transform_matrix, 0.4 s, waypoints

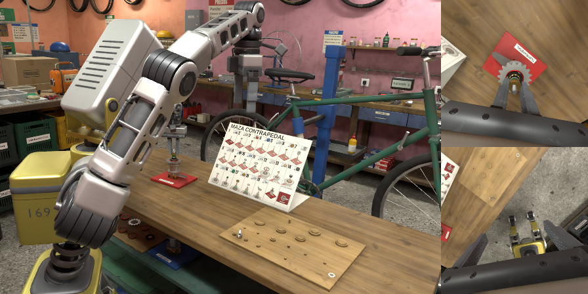R 403 26 497, 0 0 -100, 0 -100 0, 110. L 286 712 142, 0 0 -100, -94 34 0, 22. Base. Camera 153 -822 661, 21 93 -31, 98 -21 3
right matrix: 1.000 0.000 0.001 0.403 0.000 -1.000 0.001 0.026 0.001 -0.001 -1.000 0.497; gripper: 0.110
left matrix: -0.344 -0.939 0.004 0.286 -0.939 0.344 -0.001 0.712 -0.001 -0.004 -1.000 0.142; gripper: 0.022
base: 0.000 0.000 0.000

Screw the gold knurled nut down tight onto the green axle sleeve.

left matrix: -0.354 -0.935 0.003 0.286 -0.935 0.354 -0.001 0.712 0.000 -0.003 -1.000 0.142; gripper: 0.036
